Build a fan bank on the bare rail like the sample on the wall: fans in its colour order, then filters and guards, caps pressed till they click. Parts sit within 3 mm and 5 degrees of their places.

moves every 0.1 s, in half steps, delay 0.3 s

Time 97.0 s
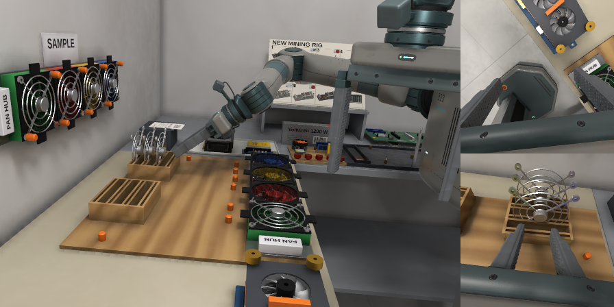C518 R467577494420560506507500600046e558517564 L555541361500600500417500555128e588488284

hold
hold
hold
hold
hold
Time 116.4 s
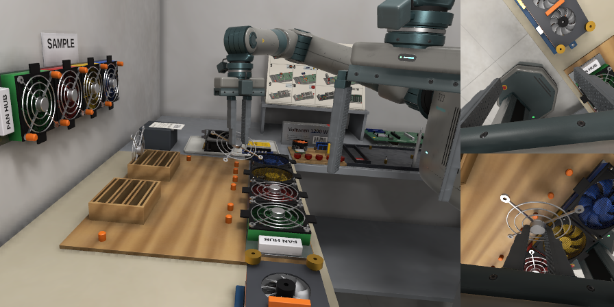C518 R515567484506598481593501536027e563503567 L555541361500600500417500555128e588488284

R578522476450548494500
R562526481460538497500
R545532487470526498500
R527528492
hold
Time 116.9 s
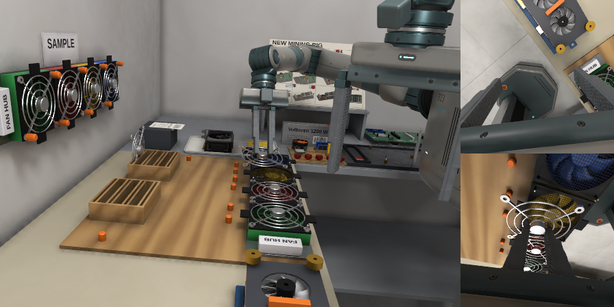C518 R532572479499585447600501500027e581515584 L555541361500600500417500555128e588488284

hold
hold
hold
R504504500500502500500
R504512500
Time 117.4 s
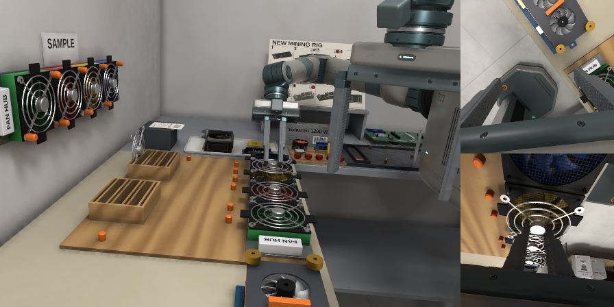C518 R535576478497580441600500494027e585519588 L555541361500600500417500555128e588488284

R504518500502502500500
R504520500
R502520500
R502520500
R502514500
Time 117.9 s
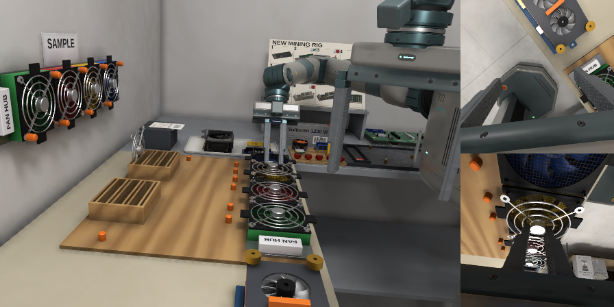C518 R535578478496581441600500493027e586520588 L555541361500600500417500555128e588488284

hold
hold
hold
hold
R502500500500500502520
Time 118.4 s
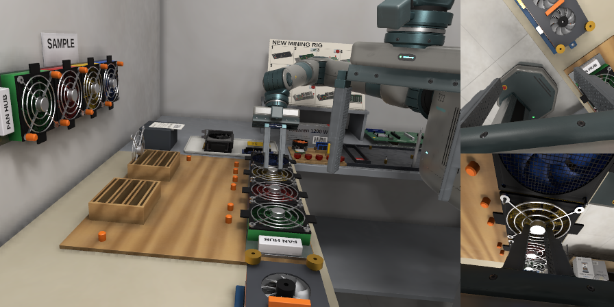C518 R535581478496581441600500493027e585521588 L555541361500600500417500555128e588488284

hold
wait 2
R502494500
R500474500502498500500e494480496
R494452502504494498500
R473442508516484499500
